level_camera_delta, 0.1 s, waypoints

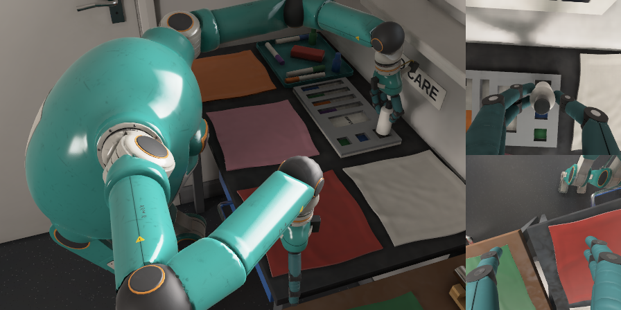R 100 752 505, -1 100 0, -6 0 100, 126, tips 0 -75 146, 12 74 147, -12 74 147. L 401 737 957, 24 97 8, 30 0 -95, 27, tips 0 23 146, 12 -21 147, -12 -23 147. Base. Camera 1622, -1 68 73, 100 1 0

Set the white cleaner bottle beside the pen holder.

R500500500500501500500 L500503500499501500486t500486495i500509497m500512496 B499500500
